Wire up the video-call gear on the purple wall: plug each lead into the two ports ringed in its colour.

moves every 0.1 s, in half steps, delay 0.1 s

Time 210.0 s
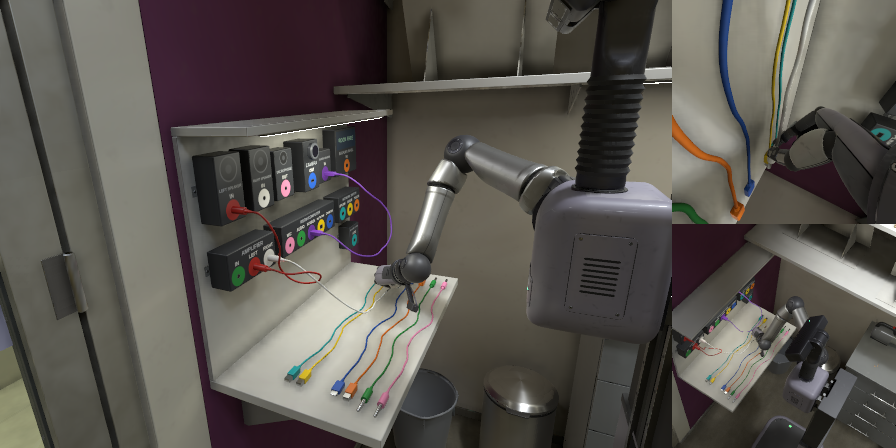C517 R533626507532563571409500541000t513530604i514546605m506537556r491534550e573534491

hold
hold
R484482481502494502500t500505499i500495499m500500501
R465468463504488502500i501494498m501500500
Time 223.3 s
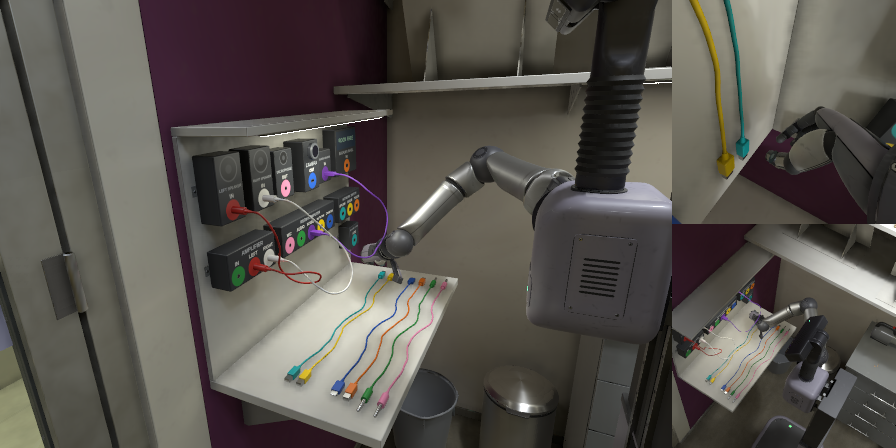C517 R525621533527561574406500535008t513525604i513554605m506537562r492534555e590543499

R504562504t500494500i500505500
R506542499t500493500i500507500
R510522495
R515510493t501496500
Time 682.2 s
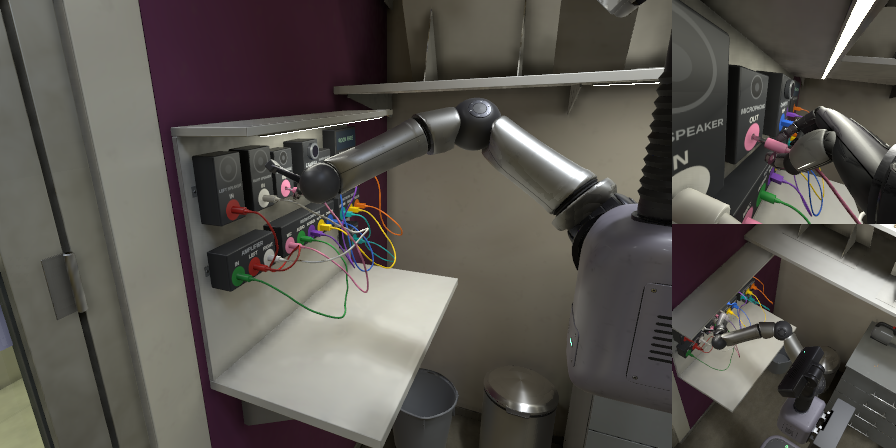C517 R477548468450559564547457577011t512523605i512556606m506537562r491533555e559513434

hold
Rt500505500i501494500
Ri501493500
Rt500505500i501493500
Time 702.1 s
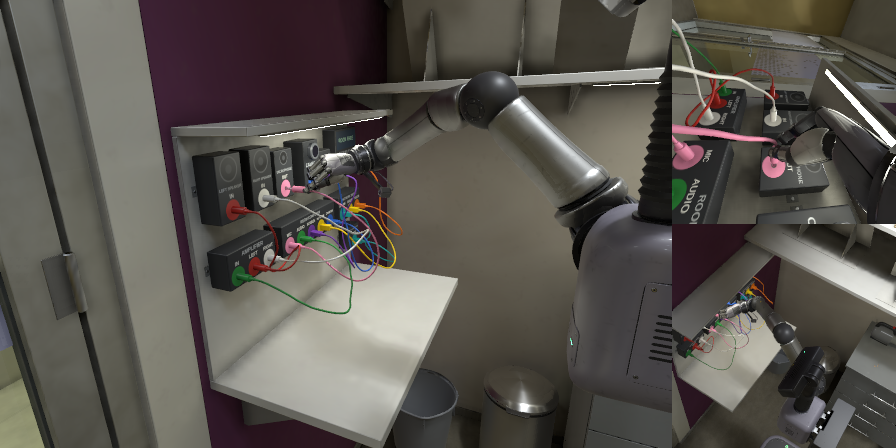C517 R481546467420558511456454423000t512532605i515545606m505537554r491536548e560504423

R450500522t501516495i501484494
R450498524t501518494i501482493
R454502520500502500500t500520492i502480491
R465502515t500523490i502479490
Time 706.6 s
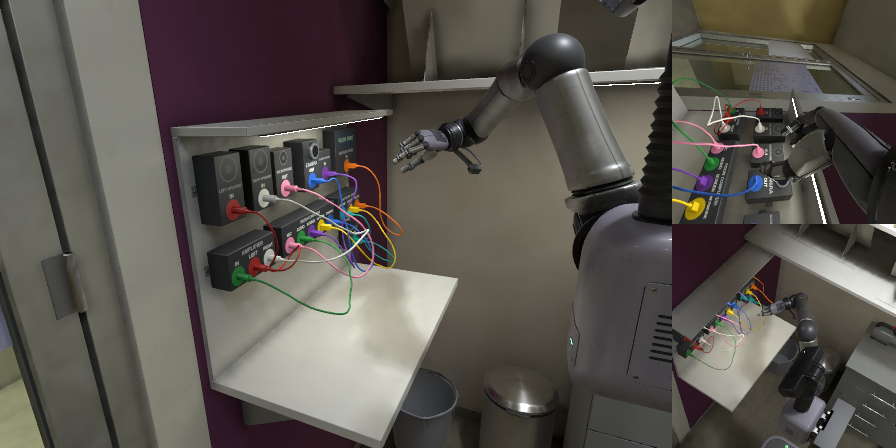C517 R533536473420559511456453424030t512510604i512568605m505536562r491534555e584490421

done
